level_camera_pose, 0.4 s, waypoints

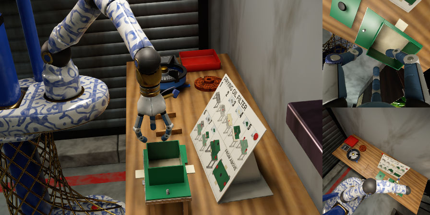R -66 693 1078, 0 100 3, 6 3 -100, 59, tips 0 -45 147, 29 17 147, -29 17 147. Base. Camera 939, -3 49 87, 100 6 0
R483673520500600503506503400059t500500500i500500500m500500500 B500500500

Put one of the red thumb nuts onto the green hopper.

R483673520500600503506503400040t500510499i494496499m506497499 B506500500
